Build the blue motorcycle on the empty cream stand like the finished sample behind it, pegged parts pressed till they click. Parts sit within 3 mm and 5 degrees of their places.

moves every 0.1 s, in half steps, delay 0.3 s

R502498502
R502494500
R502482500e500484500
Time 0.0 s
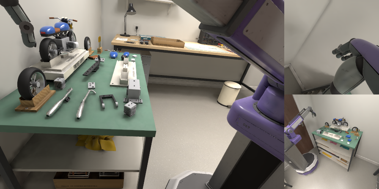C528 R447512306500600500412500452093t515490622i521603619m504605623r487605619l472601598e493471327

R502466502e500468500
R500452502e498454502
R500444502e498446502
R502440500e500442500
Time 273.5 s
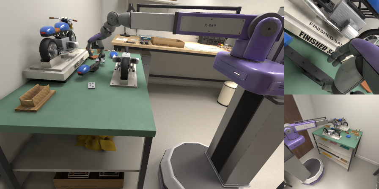C528 R439560475500600500401500510038t515521622i524574622m506574623r491531578l481533571e491508468

hold
R496518492500502500500
R489540484500504498500
R487552481500504498500
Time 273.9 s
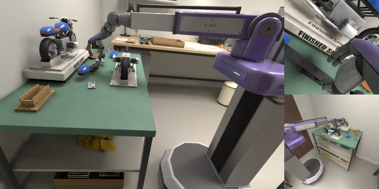C528 R439560475500600500401500510038t515521622i524574622m506574623r491531578l481533571e491508469

R487552483500504500500
R494544490
R500532498500502500500t500502500m500499500
R504518500t500505500i500497500m500496500
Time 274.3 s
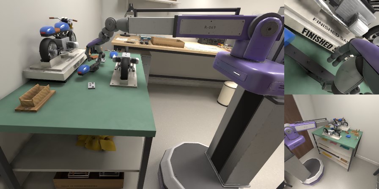C528 R437568472501600500401501513038t515521622i524574622m506574623r491531578l481533571e489513467

R502508500
Rt500504500m500496500
Rt500504500i500498500m500496500
Ri500498500m500496500
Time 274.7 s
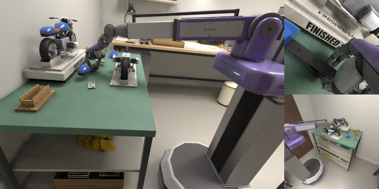C528 R436575471501600499401501514034t515524622i524573623m506572623r491531578l481533571e488520465

Rt500504500m500496500
Rt500504500i500498500m500496500
Rt500499500m500501500
Ri500498501m500501500
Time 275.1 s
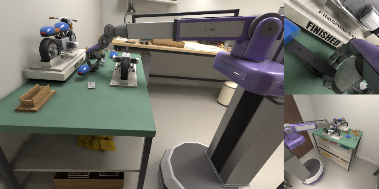C528 R436575471501600499401501514025t515528622i524570622m506567623r491531578l481533571e488520465

hold
Ri500497500
Ri500494499
Ri500492499
Rt500505499i500496499m500497499r500500499l501500500
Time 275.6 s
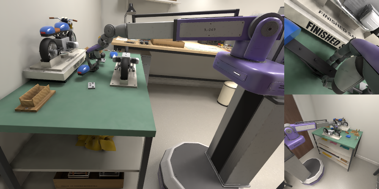C528 R436575471501600500401501514026t515527622i524568623m506568623r491531578l481533571e488520465

Rt502516496i499494499m500493498r500499496l501499497
Rt503525491i498491497m499489496l502499496
Rt503525491i498488497m499489496r500499496
Ri498486497m499488496r500499496l502500496
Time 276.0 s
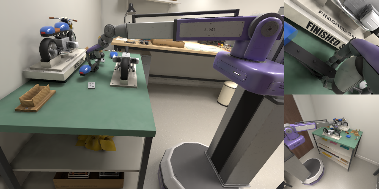C528 R436575471501600500401501514024t515526622i524564623m506567623r491531578l482533571e488520465

Ri498485496r500499496l502499496
Rr500499496
Rr500499496l501499496
hold
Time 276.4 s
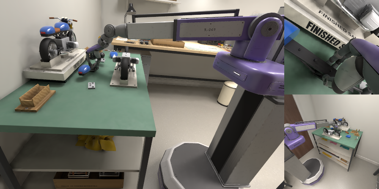C528 R436575471501600500401501514021t515529622i524565623m506565623r492530574l483532566e488520465

R502494500r500499496l500500497
R504476500r500499496l500500497
R510454502500498500500
R528428503500494502500r500500496l500500498
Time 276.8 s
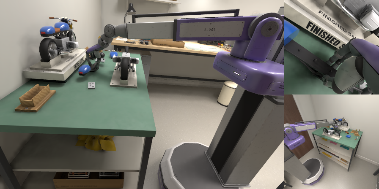C528 R436575471501600500401501514021t515529622i524564623m506565623r492529570l484530561e488520465

R548412504498492502500
R568402505498490502500
R582402507500490500500m500489495r500500497l501501499
R596410506500490500500
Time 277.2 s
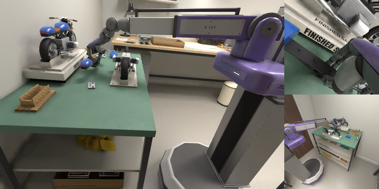C528 R440564472500600500401500511021t515529622i524564623m506565623r492528566l483530558e490513466

R604422504500490500500
R614440501500490500500
R618456501500492500500
R606480500500492498500
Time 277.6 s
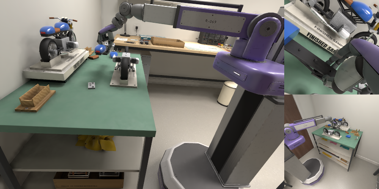C528 R457545473500600499400500504021t515529622i524564623m506565622r492528564l483531556e507497468

R590502500500492498500
R554518500
R526526499
R506518500
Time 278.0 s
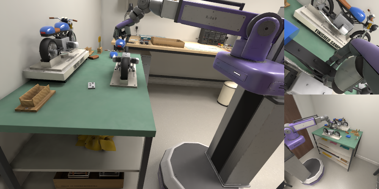C528 R479538473499600500400499498021t515529622i524564623m506565622r492528564l483531556e529490468

hold
hold
R502498500
hold
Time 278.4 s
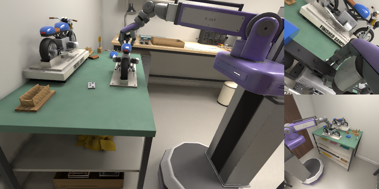C528 R484542474500600500400500497021t515529622i524564623m506565622r492528564l483531556e535493468

hold
hold
R500500500
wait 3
R502500502504502498500
R502500502506502498500
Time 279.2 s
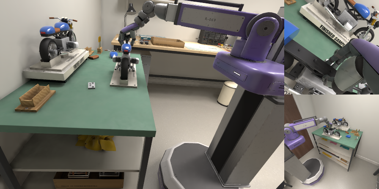C528 R484543473500600500400500497021t515529622i524564623m506565622r492528564l483531556e535494468

R500502500t504524490
R500506498
R502508500
R502508500
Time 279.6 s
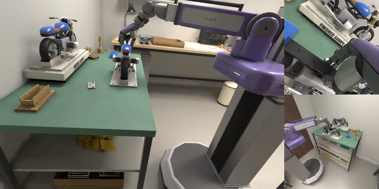C528 R484543474501600502400501498021t515529622i524564623m506565622r492528564l483531556e535494467

R502508500
R502506500
hold
R500500500
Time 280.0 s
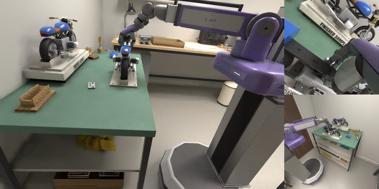C528 R484545474501600502400501498021t515529622i524564623m506565622r492528564l483531556e535495467

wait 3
R502502500t501513496i499493498m500495498
Rt500499500i500499500m500500501r500500499
Ri500501500m500501500r500500499
Rt500499500r499500500
Ri500501500m500501499r499500500
Rt500499500i500501500r500500499
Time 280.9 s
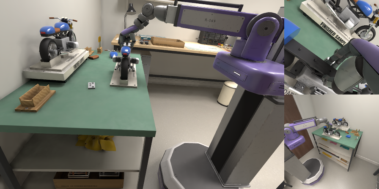C528 R484546474501600502400501498023t515528622i524565623m506566623r492528564l483531556e535496467

Rt500495500i500505500m500505500r500500501l500500501
Rt500494500i500506500m500505500r500501505l500500502
Rt500496500l499500507
Rt500499500r499503507l499500510
R500488502t500501500i499500500r499502509l499501509
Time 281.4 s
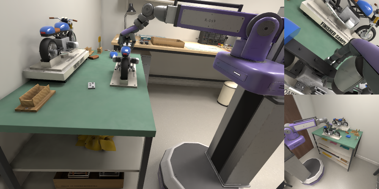C528 R484546474501600502400501498027t515526622i524567623m506568622r492528564l483531556e535496467

R502472502l500501508
R504464504500492500500
R506468508498476500500r500500502l500501504
R506476512496462502500m500500501
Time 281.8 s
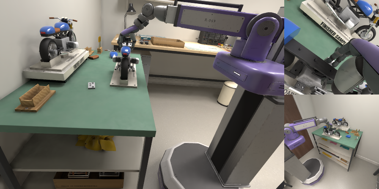C528 R484545474501600502400501498035t515522622i524572623m506572622r491531573l482531565e535495467

R511484518496456502500
R513490519496454502500
R515494521498458500500
R515502523500462500500
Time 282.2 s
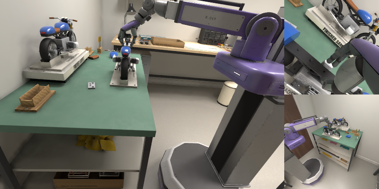C528 R485539475500600501401500483034t515523622i523572623m506572622r491531578l482532570e535491472

R517510521500468498500
R513518517500478498500
R506526510500490498500
R502528504
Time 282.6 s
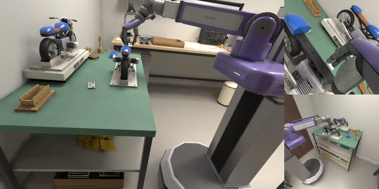C528 R488538479499600500411499454034t515523622i523572623m506572623r491531578l482532570e533490483

R502524500
R502524500502500500500
R502530500
R502532502
